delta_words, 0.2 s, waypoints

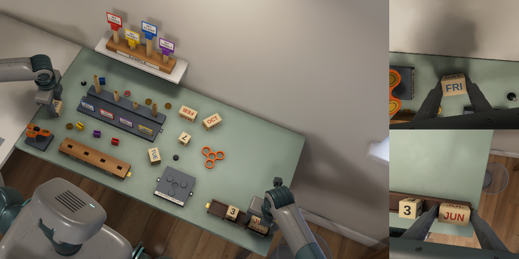R 354 1452 405, -1 100 -1, 92 0 -39, 80. L -390 1466 836, 0 100 1, 17 -1 98, 51. Base. Camera 2269, 8 88 46, 100 -9 0

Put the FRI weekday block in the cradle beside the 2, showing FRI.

R up 6 tipaway 0 L up 5 tipaway 0 close 10 B500500500
